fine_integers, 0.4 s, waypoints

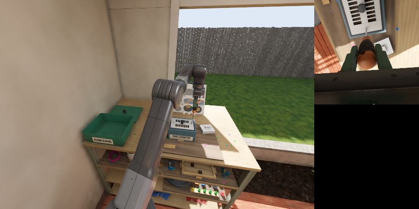R 449 -580 1150, 0 -1 -100, 76 -65 1, 33. Camera -87 -42 1577, 77 -36 -52, -43 -90 0
44856,-57980,114968,28440,13080,-31,3303

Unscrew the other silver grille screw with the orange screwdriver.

45041,-58323,114989,31277,-1292,-209,2326
